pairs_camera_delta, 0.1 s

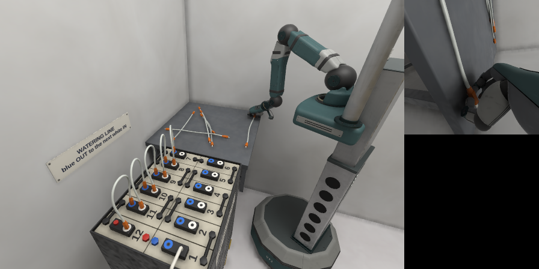R 377 -129 1375, 20 38 90, -94 -17 28, 0, tips 18 35 104, 19 58 107, 6 44 70. Base. Camera 1479, -1 -84 -54

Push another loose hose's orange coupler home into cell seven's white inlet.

position x=+0 y=-7 z=-4 rotation rx=+0.1 ry=+0.0 rz=+0.0 grip=-1 thumb thumb_x=+2 thumb_y=+14 thumb_z=-7 index index_x=+2 index_y=-15 index_z=-9 middle middle_x=+0 middle_y=+0 middle_z=-3 | base forward=+0 left=+0 turn_left=+0.0
